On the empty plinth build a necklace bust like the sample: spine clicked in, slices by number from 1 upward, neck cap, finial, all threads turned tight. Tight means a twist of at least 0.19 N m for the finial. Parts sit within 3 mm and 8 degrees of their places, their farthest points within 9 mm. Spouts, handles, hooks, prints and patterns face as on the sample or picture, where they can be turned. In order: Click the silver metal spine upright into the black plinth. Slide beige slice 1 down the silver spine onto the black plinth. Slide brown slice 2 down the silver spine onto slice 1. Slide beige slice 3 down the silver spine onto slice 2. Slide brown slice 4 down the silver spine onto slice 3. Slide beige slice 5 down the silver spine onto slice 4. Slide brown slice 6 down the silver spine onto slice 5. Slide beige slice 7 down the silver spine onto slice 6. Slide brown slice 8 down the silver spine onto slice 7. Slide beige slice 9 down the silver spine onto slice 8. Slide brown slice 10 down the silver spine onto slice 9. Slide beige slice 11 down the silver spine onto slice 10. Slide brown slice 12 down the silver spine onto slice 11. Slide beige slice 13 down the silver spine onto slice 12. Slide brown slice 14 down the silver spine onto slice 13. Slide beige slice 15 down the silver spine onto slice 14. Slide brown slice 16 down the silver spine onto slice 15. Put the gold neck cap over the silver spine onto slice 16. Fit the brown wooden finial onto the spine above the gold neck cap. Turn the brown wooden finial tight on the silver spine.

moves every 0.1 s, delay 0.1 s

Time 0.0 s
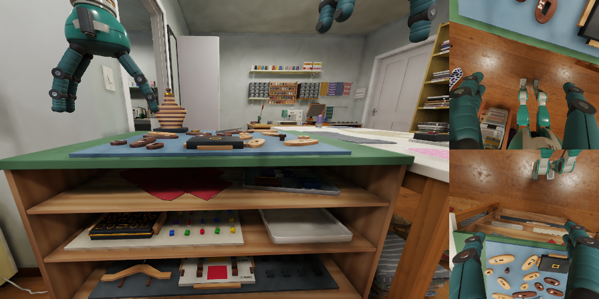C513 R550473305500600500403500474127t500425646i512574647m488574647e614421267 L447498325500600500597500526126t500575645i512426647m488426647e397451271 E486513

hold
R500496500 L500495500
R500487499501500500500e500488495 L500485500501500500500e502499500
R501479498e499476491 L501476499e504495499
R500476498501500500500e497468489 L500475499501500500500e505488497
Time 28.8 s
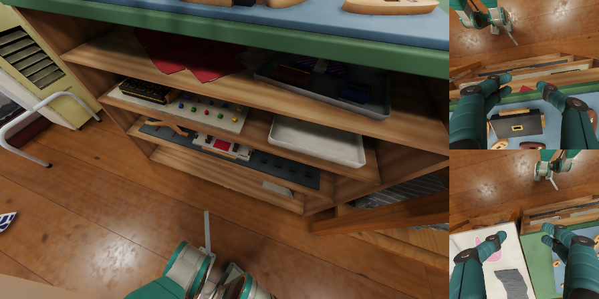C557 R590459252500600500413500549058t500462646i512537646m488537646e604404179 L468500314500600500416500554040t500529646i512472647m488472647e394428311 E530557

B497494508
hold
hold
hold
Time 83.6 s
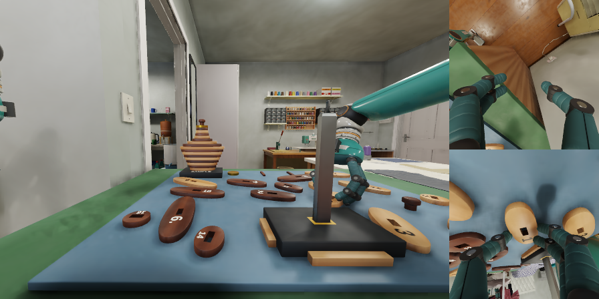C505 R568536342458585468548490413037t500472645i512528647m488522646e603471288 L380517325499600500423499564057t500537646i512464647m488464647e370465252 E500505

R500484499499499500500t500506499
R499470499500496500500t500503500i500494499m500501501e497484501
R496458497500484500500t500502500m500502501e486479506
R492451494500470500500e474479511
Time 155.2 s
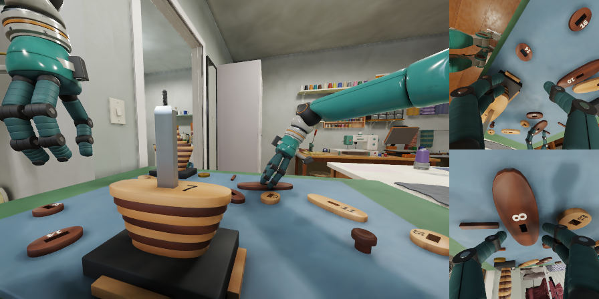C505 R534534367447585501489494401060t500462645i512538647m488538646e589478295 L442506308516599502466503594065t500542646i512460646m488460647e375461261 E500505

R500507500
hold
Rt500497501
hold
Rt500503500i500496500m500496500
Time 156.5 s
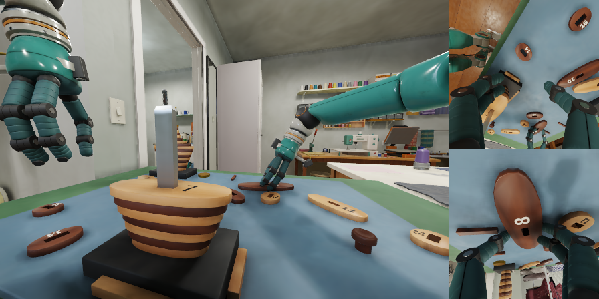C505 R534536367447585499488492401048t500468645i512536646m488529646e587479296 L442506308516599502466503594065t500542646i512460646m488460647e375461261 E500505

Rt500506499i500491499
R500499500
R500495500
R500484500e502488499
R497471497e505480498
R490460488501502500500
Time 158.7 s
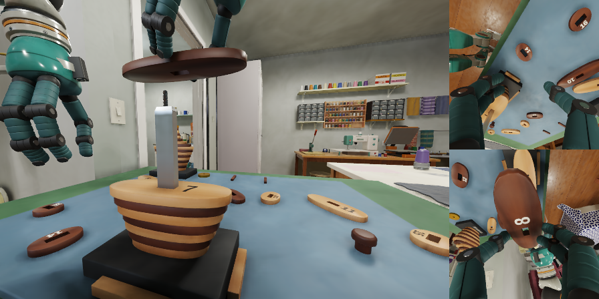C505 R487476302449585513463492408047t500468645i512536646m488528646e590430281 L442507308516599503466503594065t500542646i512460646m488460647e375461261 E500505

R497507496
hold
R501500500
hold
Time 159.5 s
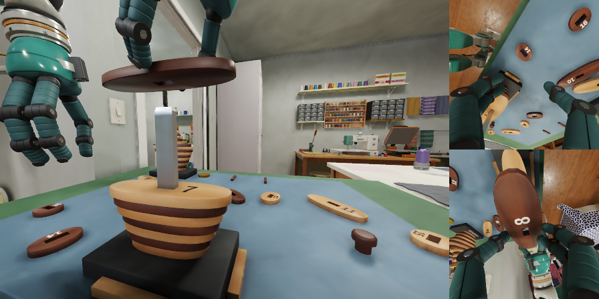C505 R485481298449585513462491408047t500468645i512536646m488528646e589430282 L442507308516599503466503594065t500542646i512460646m488460647e375461261 E500505

R501520500
R500526499e499506504
R500534499e497506505
R500543499
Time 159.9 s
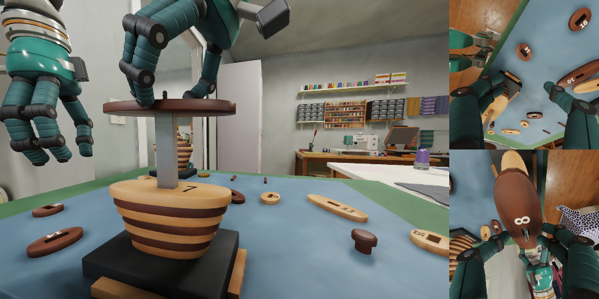C505 R485491299448584512464491407047t500468645i512536646m488528646e589434284 L442506308516599502466503594065t500542646i512460646m488460647e375461261 E500505

R500545499
R500539499
R500524499t500505499i500493499
R500512499t500502500i500498500
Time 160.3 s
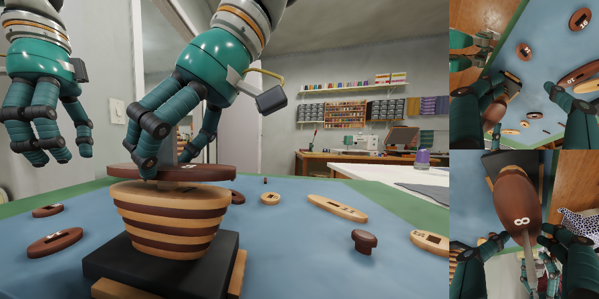C505 R485509299448585513463491407047t500468645i512536646m488528646e587441288 L442507308515599502466503594065t500542646i512460646m488460647e375461261 E500505

Rt500499500i500501500m500501500
Rt500498500i500502500m500502500
Rt500497500i500504500m500504500
Rt500496500i500505500m500505500
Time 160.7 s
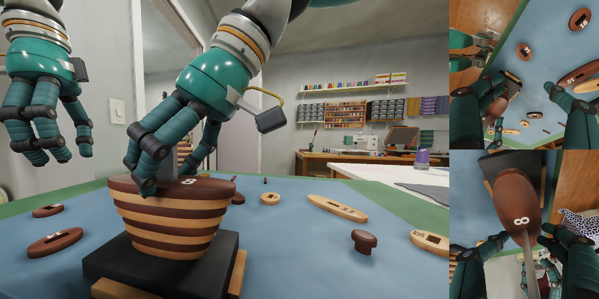C505 R485513299448585513463492407050t500466645i512537647m488529646e586442289 L442507308516599503466503594065t500542646i512460646m488460647e375461261 E500505

Rt500493500m500509500
Ri500501500m500508501
hold
hold
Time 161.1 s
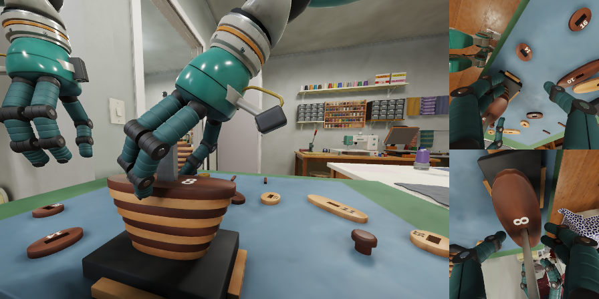C505 R485513298448585513463491407062t500460645i512541647m488537646e586442289 L442507308516599502466503594065t500542646i512460646m488460647e375461261 E500505

hold
Rm500501500
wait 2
R512492497 L499504510501490498500t500498500i500502500m500502500
R525484494e525489483 L498508522501479497500t500494499i500505500m500505499
R536479491500499497500e534487477 L497511531501470496500t500498500i500502500m500502500
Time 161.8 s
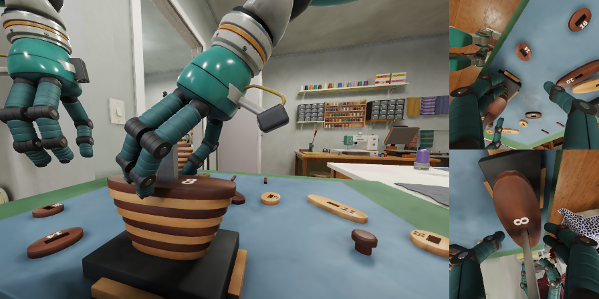C505 R487511298448585513463491407065t500459645i512541647m488540647e589442288 L442507309516599504461503592065t500541646i512460646m488460647e375461261 E500505

R543480488499499493500e536491475 L496512536503465495500t500501500i500499500m500499500
R551485484497498486500e530491475 L494514541505461494500i500498500
R556490481495497479500e520487477 L495515543506458495500m500499500
R550493482495497479500e512488482 L495516544506457496500
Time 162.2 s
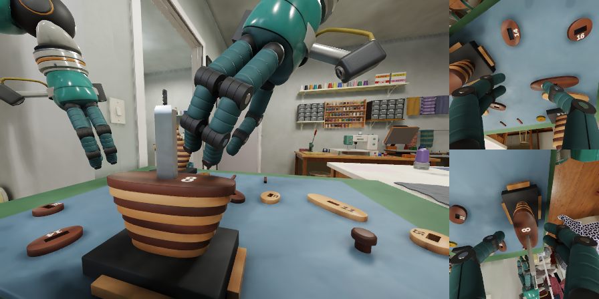C505 R505503293457590511464493407065t500459645i512541647m488540647e603436278 L440512325519597517422504562062t500540645i512461646m488461646e376464264 E500505

R539496486496497483500e507492488 L495516545507457497500
R526498491497498488500e502494493 L496515545508456498500
R516499495498499492500 L497516546508456499500
R507500498 L497515545508457500500
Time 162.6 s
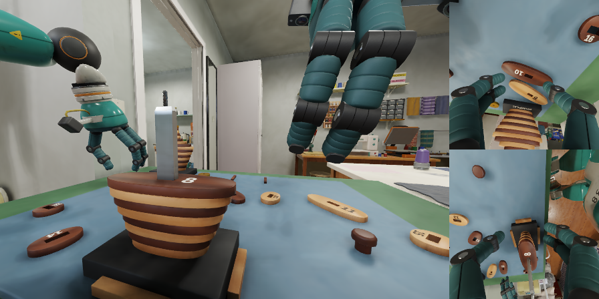C505 R523501286480598504466497406065t500459645i512541647m488540647e607433271 L438519345506594534400506502062t500540645i512461646m488461646e382468272 E500505

R502500500500500498500 L497513542508460501500
L499510533506469502500e531526525
L500506525505478502500e530546520
L499506518503483501500e529551514
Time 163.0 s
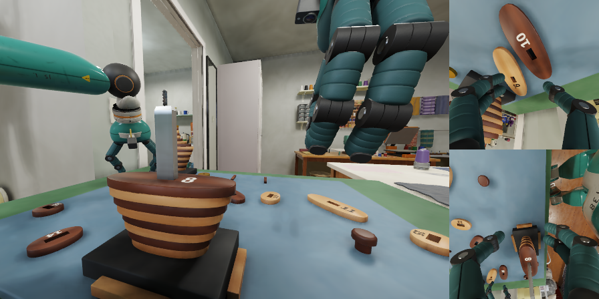C505 R525501286483599503466497406065t500459645i512541647m488540647e607432271 L436525362484590541414508449062t500540645i512461646m488461646e394476284 E500505

L498507514502486501500e527540510
L499503512502488502500e523526507
L499503509502491502500e519518506
L500503508502493501500e516513505
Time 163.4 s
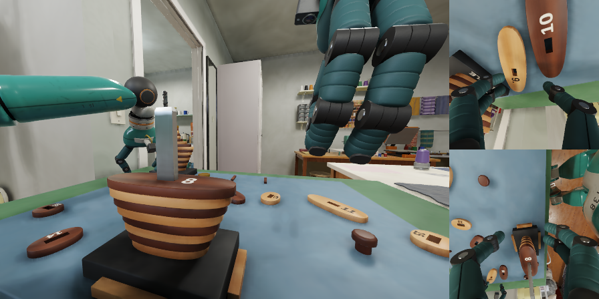C505 R525501286484599503466497406065t500459645i512541647m488540647e607432271 L435527369474588539427509432062t500540645i512461646m488461646e406493289 E500505

L500502508501493501500e516510504
L500503508501493501500e517509505
L500502508501493501500e517508504
L499502506501494501500e515506503
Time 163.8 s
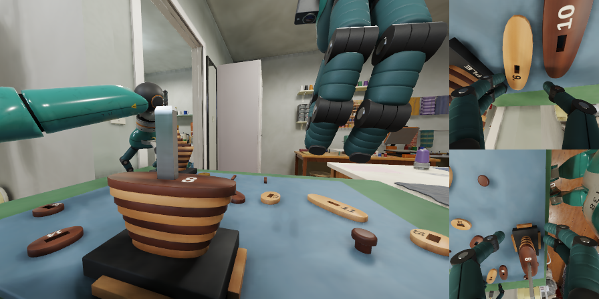C505 R525501286484599503466497406065t500459645i512541647m488540647e607432271 L435528372469587537435509424062t500540645i512461646m488461646e413498291 E500505

L500501504501496501500e510504502
L500501502
L500501501500499500500
hold
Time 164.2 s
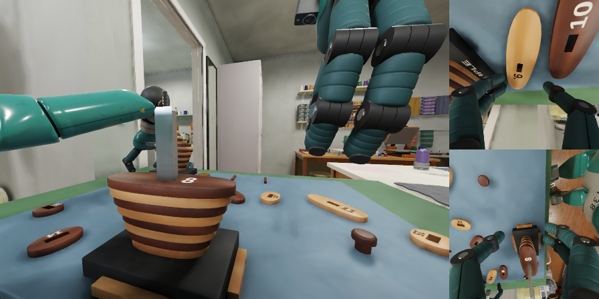C505 R525501286484599503466497406065t500459645i512541647m488540647e607432271 L434529374465587536440509421062t500540645i512461646m488461646e418500292 E500505

hold
hold
L502507504500500501500
L503513508
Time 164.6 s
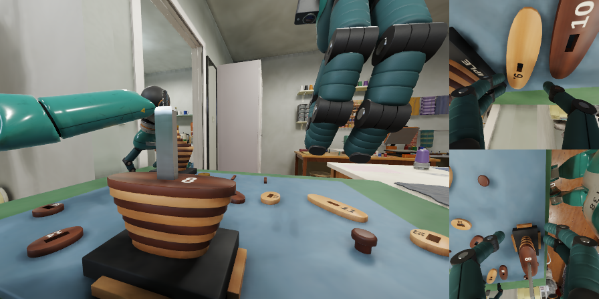C505 R525501286484599503466497406065t500459645i512541647m488540647e607432271 L434529374465587536440509420062t500540645i512461646m488461646e418499292 E500505

L503515508500499501500
L502514505
L501514503
L500512501
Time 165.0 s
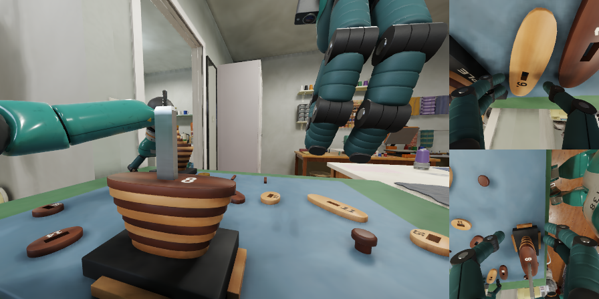C505 R525501286484599503466497406065t500459645i512541647m488540647e607432271 L435535377464586535441508420062t500540645i512461646m488461646e421500293 E500505

L500507500
hold
R500500500
L500502500499500500500
hold
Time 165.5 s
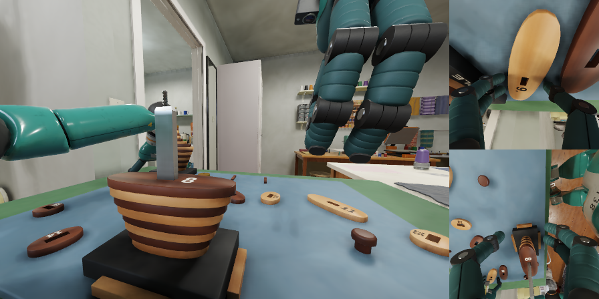C505 R525501286483599503466497406065t500459645i512541647m488540647e607432271 L435538377463586535441508420062t500540645i512461646m488461646e422502293 E500505

hold
L500502500501500499500t500496500i500504500m500504500
Lt500488500i500512500m500512500
Lm500512500
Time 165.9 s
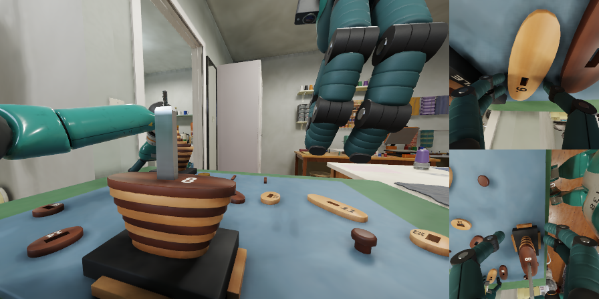C505 R525501286484599503466497406065t500459645i512541647m488540647e607432271 L435538377463586535441507420062t500540645i512461646m488462646e422501293 E500505

Lt500488500i500506500m500506500
Lt500500499i500499500m500498500
Lt500497498i500502499m500499499
Lt500496498i500504499m500500499
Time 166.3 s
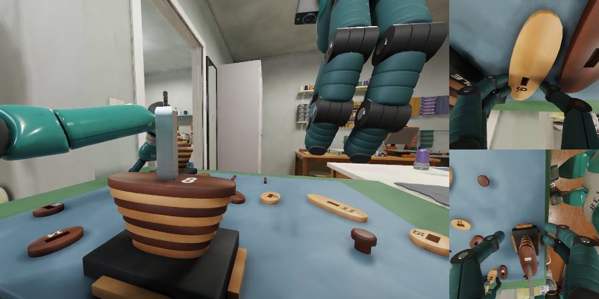C505 R525501286484599503466497406065t500459645i512541647m488540647e607432271 L435538377463586535441508419048t500535646i512467647m488471647e422502293 E500505

Lt500492499i500506499m500505499
hold
L501500500
L500497499i500507499
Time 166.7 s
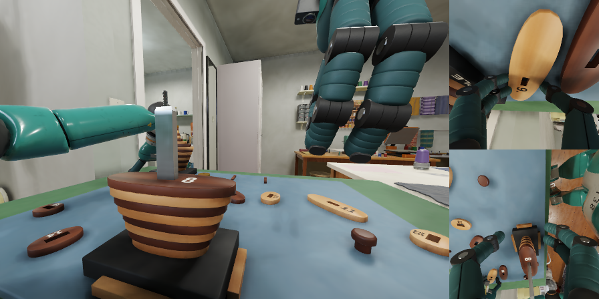C505 R525501286484599503466497406065t500459645i512541647m488540647e607432271 L435538377464586535441508419047t500534645i512468646m488473646e421502293 E500505

L499487494
L498475487500503500500t500493499i500509499m500502500
L503465478500511500500
L509461469500521500500
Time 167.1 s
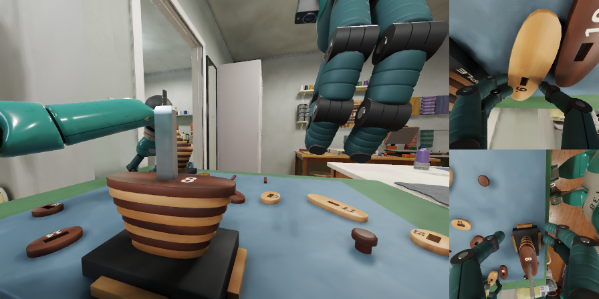C505 R525501286483599503466497406065t500459645i512541647m488540647e607432271 L435532375464586536440508421045t500533645i512467646m488474646e418501292 E500505

L516460462500532500500e466501485
L521460458499541500500
L524462458499544500500
L525461459500545500500e468479486
